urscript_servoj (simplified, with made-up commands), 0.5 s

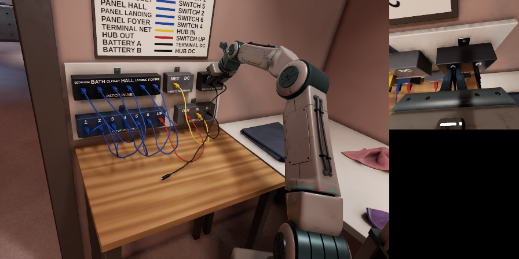R joints 93 43 31 56 -8 42 -17, 282 -742 260, 40 -58 -71, -83 -56 -1, 11. Torso joints 404. Base. Camera 303 333 555, 2 -89 -45, -99 -8 11
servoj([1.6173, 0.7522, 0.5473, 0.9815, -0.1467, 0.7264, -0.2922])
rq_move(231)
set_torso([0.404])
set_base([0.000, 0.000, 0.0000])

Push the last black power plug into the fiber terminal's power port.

servoj([1.6261, 0.7437, 0.5519, 0.9989, -0.1427, 0.7105, -0.2965])
rq_move(200)
set_base([0.000, 0.000, -0.0005])
